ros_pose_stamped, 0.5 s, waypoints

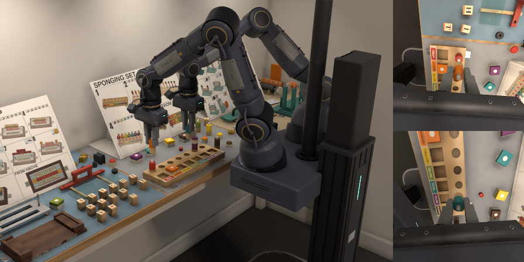R 348 200 130, -1 -1 -100, 100 0 -1, 21. L 348 379 134, 0 -1 -100, 100 0 0, 21. Base. Camera -778 1435 840, 61 -69 -40, -75 -66 1
right_pose: {position: {x: 0.3479, y: 0.1995, z: 0.1299}, orientation: {x: 0.707, y: 0.707, z: -0.006, w: 0.000}}
right_gripper: {position: 0.0206}
left_pose: {position: {x: 0.3483, y: 0.3791, z: 0.1344}, orientation: {x: 0.707, y: 0.708, z: -0.002, w: 0.001}}
left_gripper: {position: 0.0206}
base: {forward: 0.0000, left: 0.0000, turn_left: 0.000}

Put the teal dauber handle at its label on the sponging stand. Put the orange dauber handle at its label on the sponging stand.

right_pose: {position: {x: 0.3495, y: 0.2086, z: 0.0762}, orientation: {x: 0.707, y: 0.707, z: -0.002, w: -0.001}}
right_gripper: {position: 0.0001}
left_pose: {position: {x: 0.3486, y: 0.3783, z: 0.1349}, orientation: {x: 0.706, y: 0.708, z: -0.003, w: 0.001}}
left_gripper: {position: 0.0000}
base: {forward: 0.0000, left: 0.0001, turn_left: 0.000}
